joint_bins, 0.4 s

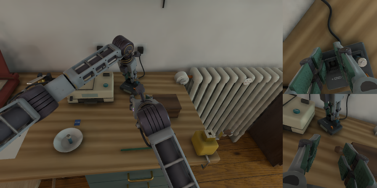R joints 47 1 -54 97 -156 66 23, 600 228 139, 58 61 -55, 71 -70 -3, 50. L joints 60 36 -36 62 -135 87 18, 782 433 63, 34 6 -94, 17 -99 0, 26. Torso joints 220. Camera 219 -31 603, 61 41 -67, 61 -78 8

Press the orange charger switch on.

157 123 92 105 107 111 186 114 117 137 130 150 133 131 127 37 128
